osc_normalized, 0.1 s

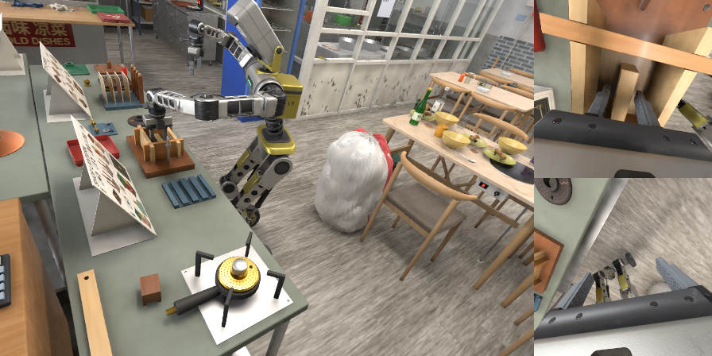R 340 -310 1075, 0 0 -100, -36 -93 0, 110. L 515 101 877, 0 0 -100, -94 -34 0, 42. Base. Camera 433 1355 1603, -28 -77 -58, -96 23 16

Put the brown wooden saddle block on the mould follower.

[0.000, 0.000, 0.000, 0.000, 0.000, 0.000, -1.00, 0.000, 0.000, 0.037, 0.000, 0.000, 0.000, 0.23, 0.000, 0.000, 0.000]
